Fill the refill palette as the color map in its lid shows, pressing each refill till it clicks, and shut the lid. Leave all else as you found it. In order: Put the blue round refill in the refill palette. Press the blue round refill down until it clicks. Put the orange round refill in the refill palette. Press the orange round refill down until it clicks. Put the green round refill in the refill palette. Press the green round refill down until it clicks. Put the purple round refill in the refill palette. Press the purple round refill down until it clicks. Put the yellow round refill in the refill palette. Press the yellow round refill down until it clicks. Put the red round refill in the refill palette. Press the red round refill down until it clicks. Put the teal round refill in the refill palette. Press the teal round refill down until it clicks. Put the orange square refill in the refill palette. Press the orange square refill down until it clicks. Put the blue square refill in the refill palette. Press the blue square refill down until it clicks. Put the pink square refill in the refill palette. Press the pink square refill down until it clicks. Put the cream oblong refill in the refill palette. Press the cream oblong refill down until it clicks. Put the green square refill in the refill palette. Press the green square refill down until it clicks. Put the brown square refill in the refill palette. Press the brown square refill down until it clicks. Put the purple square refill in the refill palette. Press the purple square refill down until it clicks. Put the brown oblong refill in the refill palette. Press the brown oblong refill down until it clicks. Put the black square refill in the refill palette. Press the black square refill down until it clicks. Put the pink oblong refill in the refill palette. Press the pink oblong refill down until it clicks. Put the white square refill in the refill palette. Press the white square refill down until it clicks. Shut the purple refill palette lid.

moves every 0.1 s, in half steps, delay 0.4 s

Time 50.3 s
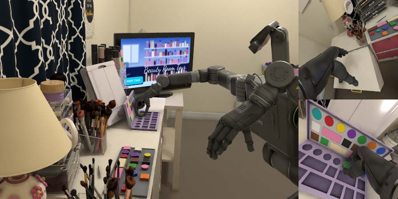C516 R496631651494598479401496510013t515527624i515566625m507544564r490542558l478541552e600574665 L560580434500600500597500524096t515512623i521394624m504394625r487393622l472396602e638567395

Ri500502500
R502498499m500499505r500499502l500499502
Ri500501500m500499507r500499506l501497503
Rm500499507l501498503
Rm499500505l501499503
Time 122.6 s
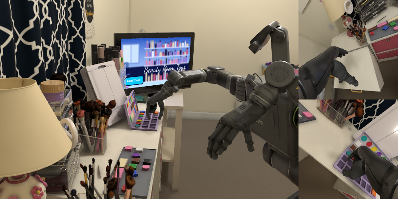C516 R513621608500600500400500491022t515521624i515572626m506544574r490540566l479539559e599574664 L560580434500600500597500524096t515512623i521394624m504394625r487393622l472396602e638567395

R480496389500486500500
R481498388500486500500
R481498388498486501500
R483498390498486501500
R481498388498486501500e430496415
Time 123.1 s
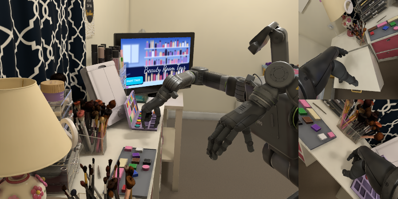C516 R508621581500600500402500479022t515521624i515572626m506544574r490540566l479539559e574574654 L560580434500600500597500524096t515512623i521394624m504394625r487393622l472396602e638568395

R480496386500486500500e436494413
R481496388498486501500e442496409
R481500388498488501500
R480498389500490503500
R480496389
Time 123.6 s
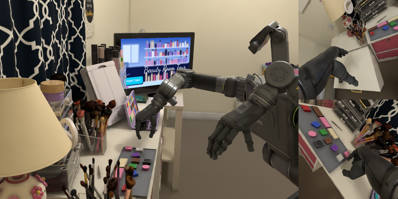C516 R502621548501600500406501466022t515521624i515572626m506544574r490540566l479539559e553574634 L560580434500600500597500524096t515512623i521394624m504394625r487393622l472396602e638567395

R482496392498498501500e469498394
R483498390e477496391
R482502392e484500391
R483508404e493506397
R488522435
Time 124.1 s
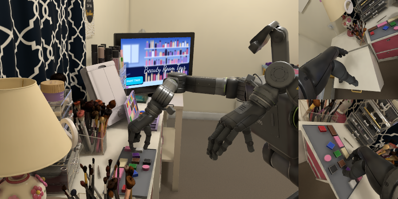C516 R497621517500600500409501458022t515521624i515572626m506544574r490540566l479539559e540574608 L560580434500600500597500524096t515512623i521394624m504394625r487393622l472396602e639567395

R494530470
R498524494
hold
hold
hold
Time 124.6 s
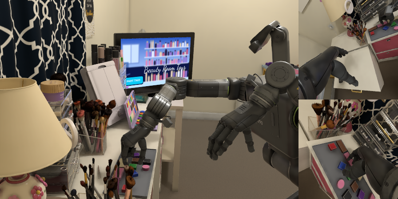C516 R493624493501600500410501457022t515521624i515572626m506544574r490540566l479539559e536575582 L560580433500600500597500524096t515512623i521394624m504394625r487393622l472396602e639567395

hold
hold
R501498504
R502498506
hold
hold
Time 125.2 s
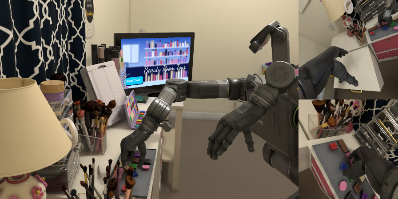C516 R492626493500600500410500457022t515521624i515572626m506544574r490540566l479539559e536577581 L560580434500600500597500524096t515512623i521394624m504394625r487393622l472396602e639567395

hold
R501510504
R499522506
R498524504
R500516503t500503500i500496500
R503508500t500505500i500493500
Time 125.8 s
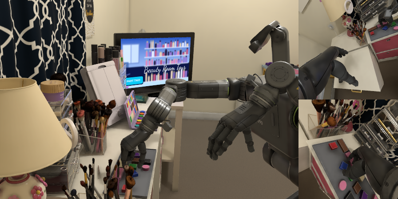C516 R492627493500600500410500457022t515521624i515572626m506544574r490540566l479539559e536577581 L560580434500600500597500524096t515512623i521394624m504394625r487393622l472396602e639567395

R503504500
R501500502t500504500i500495499
Rt500502500i500495499
Rt501506499i501492498m500500498r500500498l500500498
Rt501507498i501491498m500500497r500500497l501500497
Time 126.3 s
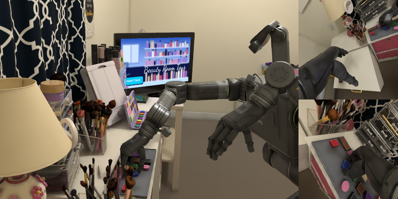C516 R492632494500600500409500457019t515523624i515570626m506543574r490540566l479539559e537580581 L560580434500600500597500524096t515512623i521394624m504394625r487393622l472396602e639567395

R502496503t501508498i501491498m500500497
R502476503m500500497r500500497l501501498
R503454510m500500497r500500497l500500498
R507442537m500500497l500500498e497468534
R510448569m500500497r500500497l500500498e500468566
R514470596500504500500
R517486610500508500500m500500497r499501498l500501498
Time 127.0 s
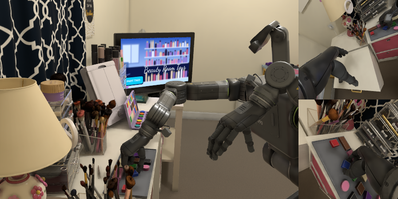C516 R492632494500600500409500457015t515525624i515566626m506544571r490540563l479539557e536579581 L560580434500600500597500524096t515512623i521394624m504394625r487393622l472396602e639567395

R518498615502510499500
R518498615500512497500e528498598
R518500615500514497500m500501500r500501499l500501499e534496596
R518500615500514500500e540498594
R517500613500514500500
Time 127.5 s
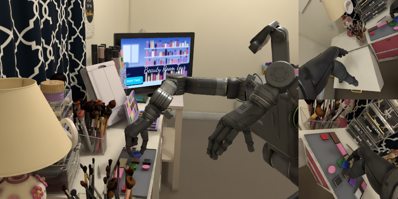C516 R494621509500600499409499459015t515525624i515566626m506544566r491540559l479540554e538574600 L560580434500600500597500524096t515512623i521394624m504394625r487393622l472396602e639567395

R516496616502516499500
R517498613502516499500
R517500613502514499500
R518500615502514499500e571496575
R518498615500514500500
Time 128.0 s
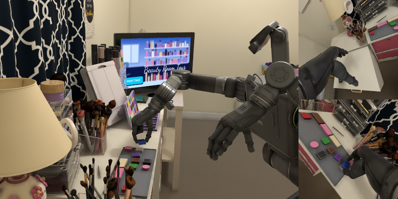C516 R499621543500600499404499472015t515525624i515566626m506544565r490541558l478542552e548574626 L560580434500600500597500524096t515512623i521394624m504394625r487393622l472396602e639567395

R518498615500514500500
R519500612502514499500
R517498610502514499500
R517498613500516500500
R518498615500516500500
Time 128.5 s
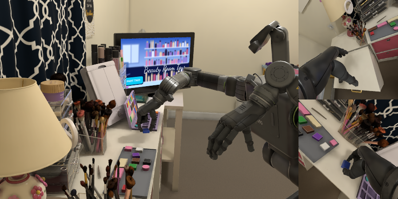C516 R503621574500600500401500486015t515525624i515566626m506545565r490542557l478542552e566574648 L560580434500600500597500524096t515512623i521394624m504394625r487393622l472396602e639567395

R519498612500514500500
R519498612500514500500
R519498612500512500500
R518496615502510499500e572504518
R519498612502506499500e564508511
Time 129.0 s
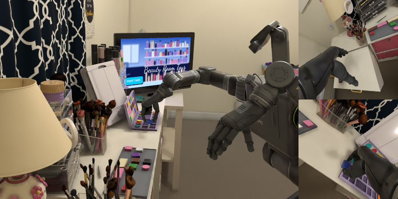C516 R508621604500600500400500499015t515525624i515566626m506545565r490542558l478542552e588574661 L560580434500600500597500524096t515512623i521394624m504394625r487393622l472396602e639567395

R517498610500504500500
R519500612t499508498r500501500
R517508603
R514520588
R510534555
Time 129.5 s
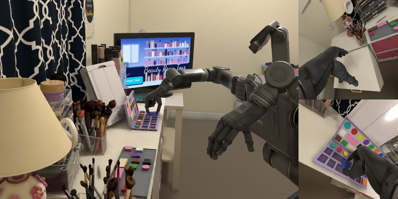C516 R512621634501600500400500509015t515525624i515566626m506545565r490542557l478542552e608575666 L560580434500600500597500524096t515512623i521394624m504394625r487393622l472396602e638567395

R503538522
R501524502
R500508497
Rt501508499
hold
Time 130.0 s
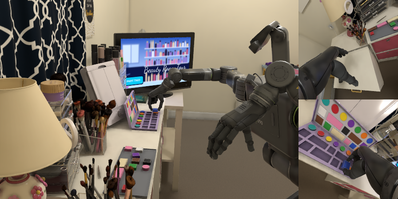C516 R516626659501600500400501510015t514525624i515566626m506545565r490542558l478542552e617574667 L560580434500600500597500524096t515512623i521394624m504394625r487393622l472396602e638567395

hold
hold
R500496497
R501496494
hold
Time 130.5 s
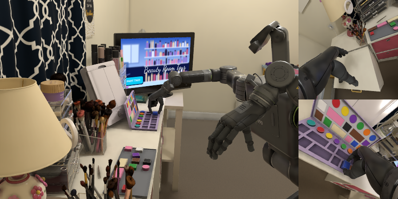C516 R516629659500600500400500510015t514525624i515566626m506545565r490542558l478542552e617574667 L560580434500600500597500524096t515512623i521394624m504394625r487393622l472396602e638567395

hold
hold
R501502502500502500500t502508498
R501506502500506500500
R503506500
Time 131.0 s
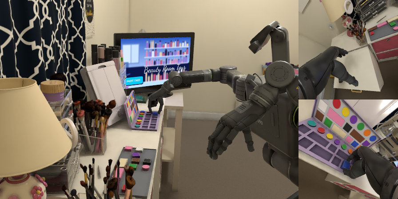C516 R516629659500600500400500510015t514525624i515566626m506545565r490542558l478542552e617574667 L560580434500600500597500524096t515512623i521394624m504394625r487393622l472396602e638567395

R502502499t501506499i501494499
R502500499t500502500i500498500
Rt500499500i500501500
Rt500499500
R500500500t500498500i500502500
Rt500498500i500502500
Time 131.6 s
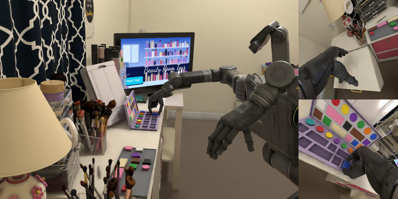C516 R516631659501600500401501512015t515525624i515566626m506545565r490542558l478542552e617574667 L560580434500600500597500524096t515512623i521394624m504394625r487393622l472396602e638567395

Rt500496500i500505500
Ri500506500
Rt500499500i500506500m500500501r500499501l500499501
Rt500501500i500502500m500499505r500500503l501498503
Ri500499500m500499507r500500504l500499502
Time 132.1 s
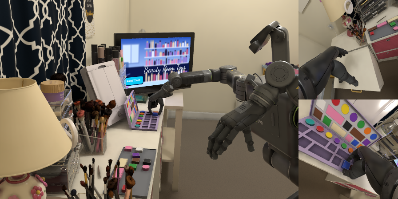C516 R516631659500600500401500512018t515523624i515567626m506545565r490542558l478542552e617574667 L560580434500600500597500524096t515512623i521394624m504394625r487393622l472396602e638567395

Rr500499503l501498503
Rm500499503r500500502l500499504
Rm500500502r500500502
Rm500500502r500500502l500501503
R502494499r500500502l501500502
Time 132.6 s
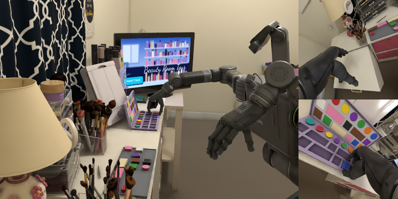C516 R516631659501600500401501512023t515521624i515573626m506544569r490542560l479540554e617574667 L560580434500600500597500524096t515512623i521394624m504394625r487393622l472396602e638567395

R502482499r500500502e500508500
R504472499l500500501
R522478497500496500500r500499501
R540492494500494500500
R537504493r500499501
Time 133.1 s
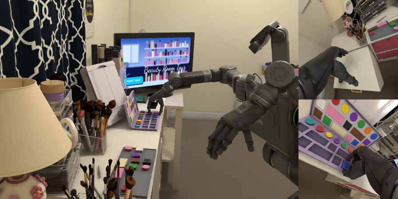C516 R516631659501600500401501512022t515521624i515572626m506543573r490541564l479539559e617574667 L560580434500600500597500524096t515512623i521394624m504394625r487393622l472396602e638567395

R522512497
R510522500
R502526503
R504528502
R505532504
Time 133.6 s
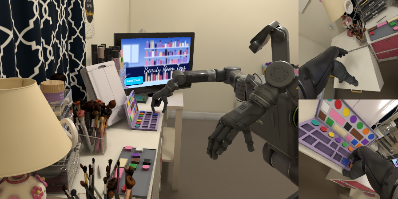C516 R522628658500600500400500510022t515521624i515572626m506543574r490540566l478539560e623575666 L560580434500600500597500524096t515512623i521394624m504394625r487393622l472396602e638567395

R505532504
Ri500502501
hold
Ri500503501
R505528504
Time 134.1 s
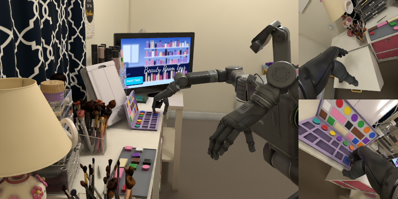C516 R522630658497600500400497509021t515521624i515571625m506543574r490540566l478539560e625574666 L561580433500600500597500524096t515512623i521394624m504394625r487393622l472396602e639567395

R504510499
R502488496t500497500i500507502
R496464483t500496500i500508501
R488444467i500505500e481504501
R479454436i500500499e467506502
R469476412m500500501
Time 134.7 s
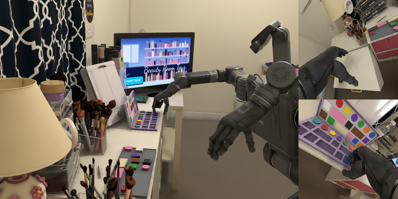C516 R523630658498600500400498510022t515521624i515573625m506543574r490540566l478539560e625574666 L560580434500600500597500524096t515512623i521394624m504394625r487393622l472396602e638567395

R465494400
R464498398500502500500i500499500
R464498398500504500500
R466498397
R466498397500502500500
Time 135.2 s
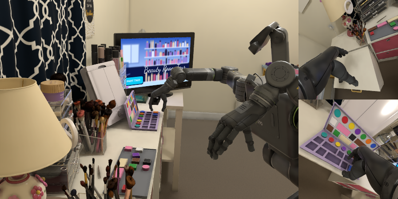C516 R519621646500600500400500510028t515517624i515578625m506543574r490540566l478539560e618575667 L560580434500600500597500524096t515512623i521394624m504394625r487393622l472396602e638568395

R467498398500502500500
R465498400e405496467
R465498400500502500500
R465496400
R468500397500502500500
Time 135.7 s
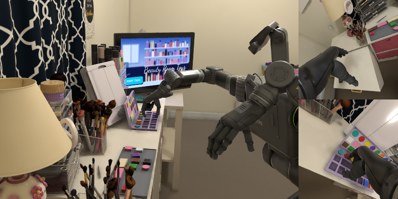C516 R508621616500600500401500512028t515517624i515577625m506543575r490540566l478539560e597575664 L560580434500600500597500524096t515512623i521394624m504394625r487393622l472396602e638568395

R466498397498504501500e410498436
R467498398e416496430
R467496398501502502500e419496425
R468498400e426498420
R465498400500502500500
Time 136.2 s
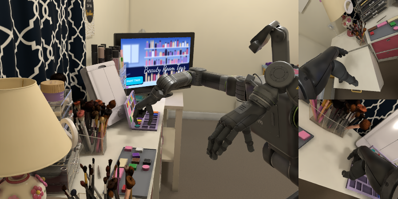C516 R499621589501600500401501514028t515517624i515577625m506543575r490540566l478539560e571575652 L560580434500600500597500524096t515512623i521394624m504394625r487393622l472396602e639567395

R465496400
R469504404
R473512414
R481522442
R490530473e490510475
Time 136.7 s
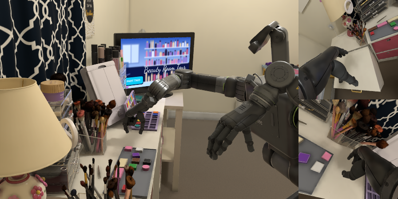C516 R489621561501600500401501516028t515517624i515577625m506543575r490540566l478539560e551574631 L560580434500600500597500524096t515512623i521394624m504394625r487393622l472396602e638567395

R498520494
hold
hold
hold
R501500502
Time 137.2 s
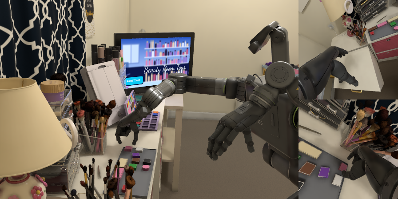C516 R484626545501600500401501516028t515517624i515577625m506543575r490540566l479539560e542576614 L560580434500600500597500524096t515512623i521394624m504394625r487393622l472396602e639567395

hold
R502500503
R502500506
hold
hold
hold
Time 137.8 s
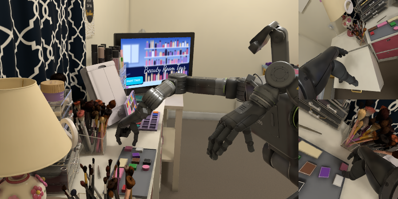C516 R484627545500600500401500516028t515517624i515577625m506543575r490540566l479539560e541576614 L560580434500600500597500524096t515512623i521394624m504394625r487393622l472396602e639567395

R501508502
R500518503
R500522503
R501518502t500503500i500497500
R501510502t500508500i500492500
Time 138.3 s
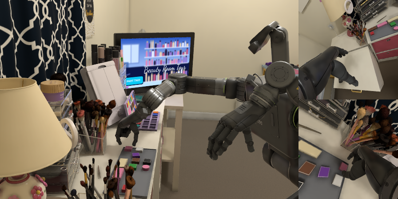C516 R484627545500600500401500516028t515517624i515577625m506543575r490540566l479539560e542577614 L560580434500600500597500524096t515512623i521394624m504394625r487393622l472396602e639567395

Rt500509500i500491500
R501500502t500505499i500496499m500500499r500500499l500500499
Rt500501500i499498500m500501500r499500500
Rt500503500i499500500
Ri500501500l501500500
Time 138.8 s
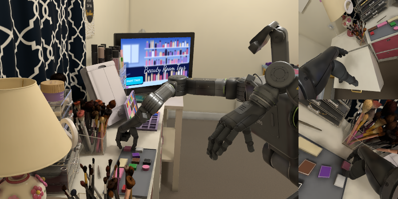C516 R483632545500600500401500516021t515522625i515572625m506543575r490540566l479539560e542579614 L560580434500600500597500524096t515512623i521394624m504394625r487393622l472396602e639567395

Rt500502500i500499500
Rt501503499i501494499m500500499r501500499
Rt501506498i501492498m500500497r501500497l500500497
Ri501493499
Rt501507499i501493499m500500497r500500497l501500497
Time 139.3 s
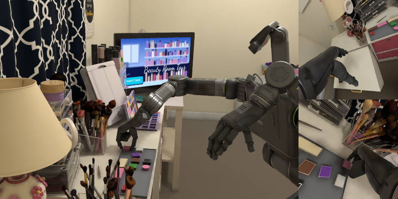C516 R483632545500600500401500516016t515526625i515570625m506544574r489540566l479539559e542579614 L560580434500600500597500524096t515512623i521394624m504394625r487393622l472396602e639567395

Rm500500497r500500497l501501498
Rm500500497l501501498
R501490502m500500497r500500497l500500498
R501470502
R506452515m500500497r499501498l500501498
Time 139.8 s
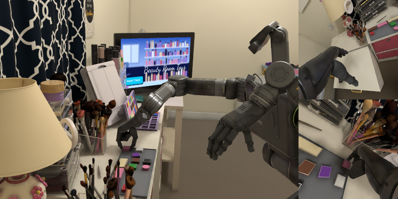C516 R483632545500600500401500516014t515527624i515568625m506544571r490540563l479539556e542579614 L560580434500600500597500524096t515512623i521394624m504394625r487393622l472396602e639567395

R516444543
R524456571500498500500e531476564
R528478591m500500499r500501499
R532492600500498500500
R534500603
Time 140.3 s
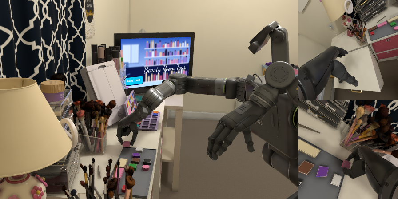C516 R484625548500600500401500516014t515527624i516568625m506544566r490540559l479541553e542577615 L560580434500600500597500524096t515512623i521394624m504394625r487393622l472396602e639567395

R533498604500498500500
R533498602500496500500
R533498602
R534498603499498498500
R533498602499498498500
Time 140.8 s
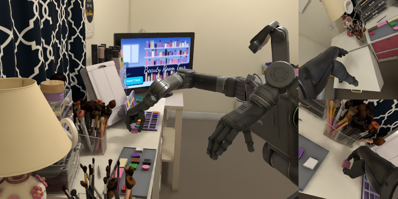C516 R491621570500600500401500515014t515527624i516568625m506544565r490541558l479541552e554575636 L560580434500600500597500524096t515512623i521394624m504394625r487393622l472396602e639567395

R533498602500496500500
R533498602
R533498602502498499500
R533498602
R533498602500498500500
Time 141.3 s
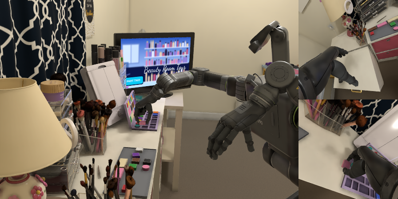C516 R499621597500600499401500512014t515527624i516568625m506544565r490541558l479541552e576575655 L560580434500600500597500524096t515512623i521394624m504394625r487393622l472396602e639567395

R534498603e581500521
R534498603e579506515
R531504596
R529518585
R520528562
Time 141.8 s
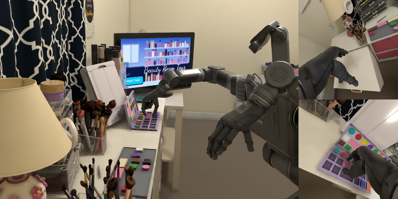C516 R509621627500600500400500510014t515527624i516568625m506544565r490541558l479541552e599574664 L560580434500600500597500524096t515512623i521394624m504394625r487393622l472396602e639567395

R510536532
R504532509
hold
hold
hold
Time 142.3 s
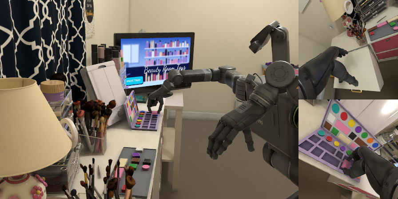C516 R515625648500600500400500510014t515527624i516568625m506544565r490541558l479541552e615574667 L560580434500600500597500524096t515512623i521394624m504394625r487393622l472396602e639567395

hold
hold
R500496497
hold
R500496497
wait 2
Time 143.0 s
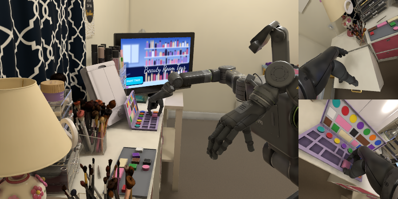C516 R515629649500600500400500510014t515527624i516568625m506544565r490541558l479541552e616574667 L560580434500600500597500524096t515512623i521394624m504394625r487393622l472396602e639567395

R503502498494498509500
R504506499489498515500
R506506501491500511500
R502504499496500505500t500504499i500495499
Rt500501500i500498500
Rt500499500i500501500
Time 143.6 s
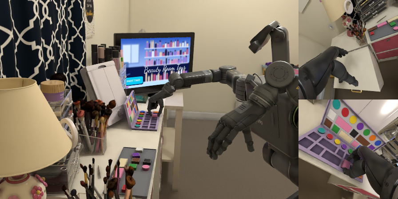C516 R515630649497600497400497509014t515527624i516568625m506544565r490541558l479541552e617574667 L560580434500600500597500524096t515512623i521394624m504394625r487393622l472396602e639567395

Rt500499500i500501500
R502500499t500498500i500502500
Rt500497500i500502500
Rt500496500i500502500
Rt501495500
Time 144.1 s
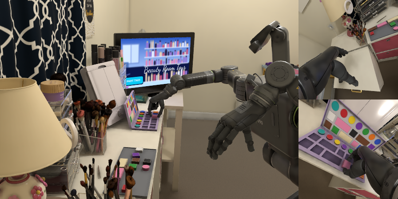C516 R515631649493600494401493509016t515526624i515569626m506544565r490541558l479541552e619574667 L560580434500600500597500524096t515512623i521394624m504394625r487393622l472396602e639567395

hold
Rt501495501
Rm500500501r500500501l500500501
Rt499500500m500499504r500500502
Rl500500502
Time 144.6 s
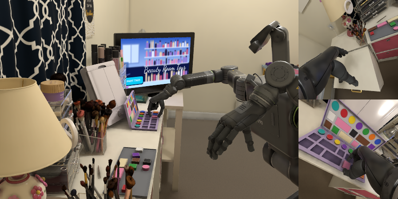C516 R516631649493600494401493509019t515524624i515572626m506544565r490541558l479541552e619574667 L560580434500600500597500524096t515512623i521394624m504394625r487393622l472396602e639567395

Rm500500502r500500502
Rt500501500r500499501l500499501
R500496500
R500484500
R503472498502500499500m500500501r500500501l501500501
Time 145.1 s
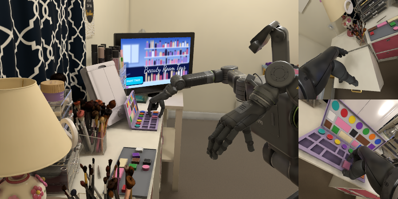C516 R516631649493600494401493509021t515521624i515572626m506543568r490541560l478541554e619574667 L560580434500600500597500524096t515512623i521394624m504394625r487393622l472396602e639567395

R519476496506500491500m500500503r500500502l501499502
R533490494511500485500m500500504l501499503
R529504496m500500504r500500502
R518512497r500500502l500500502e509506499
R508522501m500500502r500500502l500500502
R502526503r500500502
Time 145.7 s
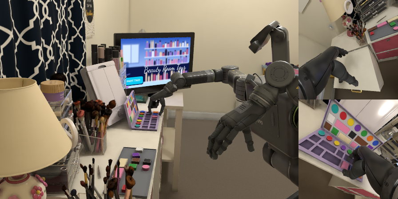C516 R516628649494600495401494509021t515522624i515572626m506544569r490540561l479540555e620574667 L560580434500600500597500524096t515512623i521394624m504394625r487393622l472396602e639567395

R503528505500500497500
R506530505
R505530504i499502501
hold
hold
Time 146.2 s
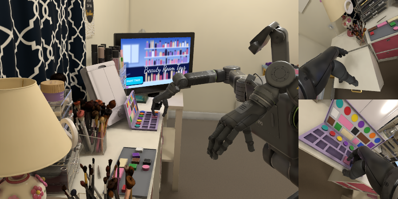C516 R521630648498600499400498509020t515522624i515570625m507543574r490540565l479539559e622574666 L560580434500600500597500524096t515512623i521394624m504394625r487393622l472396602e638568395

Ri500503501
R506526505
R504510502i500504501
R502488496t500497500i499507501
R497462485t500495500i499508501
R490442468i500505500
